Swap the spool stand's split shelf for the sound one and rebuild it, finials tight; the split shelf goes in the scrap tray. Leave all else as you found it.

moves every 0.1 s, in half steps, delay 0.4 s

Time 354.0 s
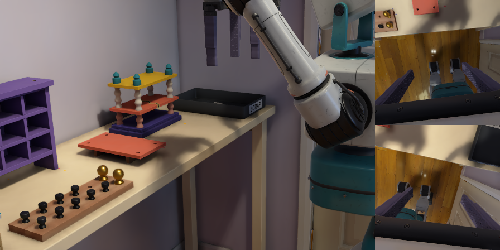C517 R557563630500600500548500588128e628516646 L523555566500600500547500588128e527508493

hold
B505500505
B516500516
B531501531
R494502501 B544502545
L494502499 B552502553
B555502555
B552503552
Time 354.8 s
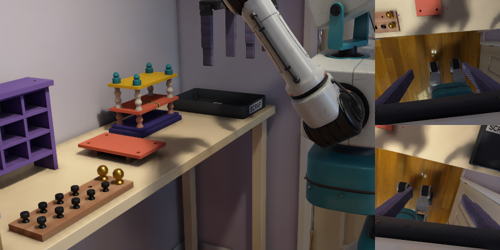C517 R553563630500600500546500589128e623516648 L520555565500600500546500589128e526508493

R500500498 B544502545
B531501533
B516501518
R506498503 L506498503 B505501501
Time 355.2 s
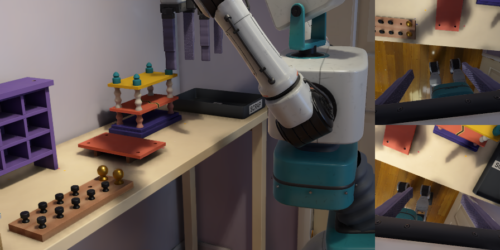C517 R514563629500600500530500596128e585516657 L493555559500600500529500596128e513508489

B504500485
B510499470
B517499457
R500502502 B522499447
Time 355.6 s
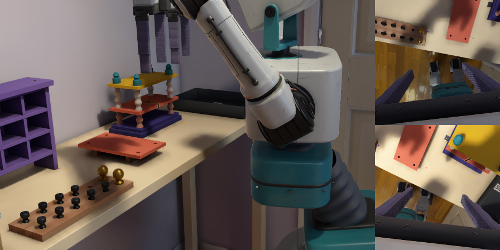C517 R495563625501600500521500598128e558516660 L480556553500600500521500598128e505508485

B525499438
L502500502 B527498432
B528498429
B528498431
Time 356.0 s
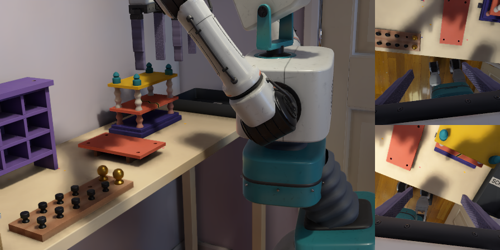C517 R499563634500600500531500595128e564516662 L476555565500600500531500595128e496508493

B526499435
B522499442
B518499453
B514499466
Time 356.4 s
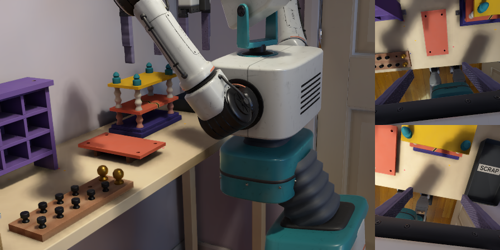C517 R508563652500600500551500586128e577516666 L471555589500600500551500586128e475508514

L498500498 B508500479
R498500500
R498498498
hold
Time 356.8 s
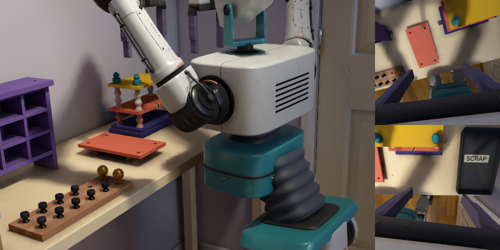C517 R517563665500600500564500577128e589517666 L470555609500600500564500577128e461508535

hold
hold
hold
hold
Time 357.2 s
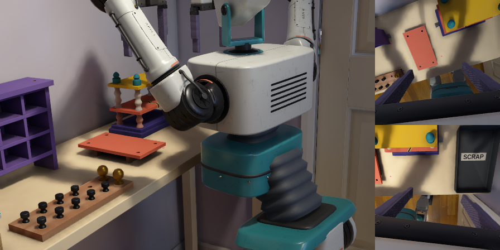C517 R518563666500600500566500575128e591516666 L470555611500600500566500575128e459508540

hold
Re502496502 L500502500e496494497
R500502500e503490505 Le494488497
Re503488505 Le494486497
Re503488505 Le494484497
Re505484507 Le492482497
Re505480509 Le490478497
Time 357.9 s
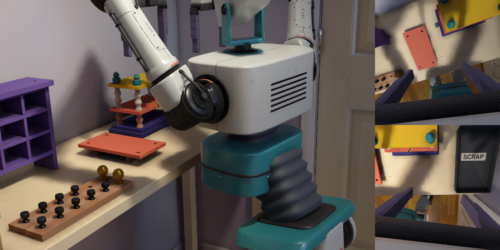C517 R518563666500600500566500575128e591516666 L470555611500600500566500575128e458508539

Re505478509 Le490474497
Re505476509 Le490472497
Re505474509 Le488470496
Re505474511 Le488470498
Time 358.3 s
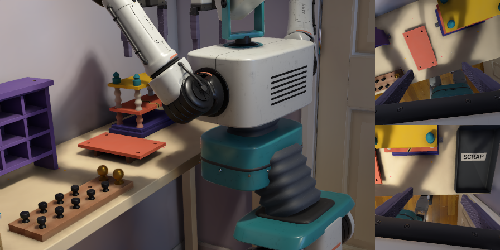C517 R518563666500600500566500575128e591513667 L470556611500600500566500575128e457504539

Re505474511 Le488468498
Re503472510 Le490468499
Re503472508 Le490468501
Re503472508 Le490470501
